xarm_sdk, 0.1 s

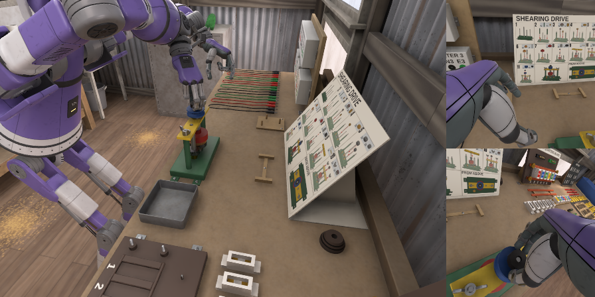R 474 2 196, -1 0 -100, 55 -84 0, 34, tips 14 22 124, 23 71 125, 6 71 125, -10 40 60. L 512 207 212, 10 -56 -82, -98 -17 0, 41, tips 15 -8 124, 15 -85 125, 7 -44 74, -10 -40 66. Base. Camera 694 -679 529, -16 80 -58, 98 19 0
right.set_servo_cartesian([474.2, 2.0, 195.9, -179.9, 0.4, 33.4])
right.set_gripper_position(299)
right.move_thumb(13.5, 22.3, 124.4)
right.move_index(23.3, 71.5, 125.0)
right.move_middle(6.2, 70.7, 124.5)
right.move_ring(-9.8, 40.3, 60.1)
left.set_servo_cartesian([511.6, 206.6, 211.7, 179.9, -35.0, -79.9])
left.set_gripper_position(362)
left.move_thumb(15.0, -8.4, 124.4)
left.move_index(15.1, -85.0, 125.5)
left.move_middle(6.6, -43.6, 74.2)
left.move_ring(-9.8, -40.2, 66.0)
base.move(0.0, 0.0, 0.0)

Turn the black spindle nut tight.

right.set_servo_cartesian([474.7, 1.9, 196.1, -179.5, 0.0, 62.5])
right.set_gripper_position(309)
right.move_thumb(14.0, 21.9, 124.4)
right.move_index(23.4, 71.1, 125.1)
right.move_ring(-9.8, 40.3, 63.7)
left.set_servo_cartesian([511.4, 206.3, 211.4, 179.9, -34.9, -79.9])
left.move_thumb(15.0, -8.5, 124.4)
left.move_index(15.2, -85.6, 125.5)
left.move_middle(6.6, -43.7, 73.6)
left.move_ring(-9.8, -40.2, 66.1)
base.move(-0.1, 0.1, 0.0)
